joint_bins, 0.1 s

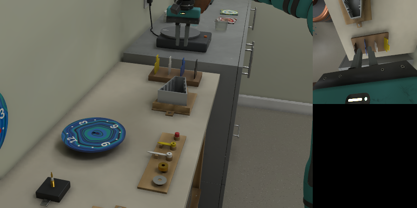R joints 7 5 89 0 86 46, 704 -78 161, -1 0 -100, 80 61 0, 18. Camera -171 854 568, 65 -61 -46, -67 -74 3

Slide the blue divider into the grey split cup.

130 130 129 127 126 129 41
